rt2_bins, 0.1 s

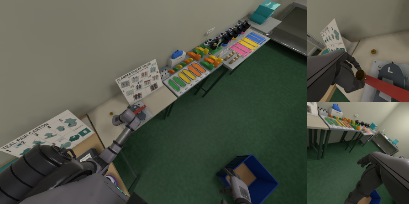R 296 -373 251, 0 0 -100, 100 0 0, 96, tips 15 -12 123, 26 105 124, 5 106 125, -16 106 122, -40 102 103. L 266 387 116, 0 0 -100, 50 -87 0, 14, tips 16 -26 124, 22 -66 125, 5 -45 63, -12 -43 55, -28 -41 51. Base. Head 32 64. Camera 213 33 949, 37 23 -90, 53 -85 0

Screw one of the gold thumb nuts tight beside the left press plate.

0 128 128 128 128 128 128 0 128 128 128 128 128 128 128 128 128 128 128 128 128 128 128 128 128 126 128 128 128 255 128 128 128 128 128 128 128 128 128 128 128 128 128 128 128 128 128 128 128 128
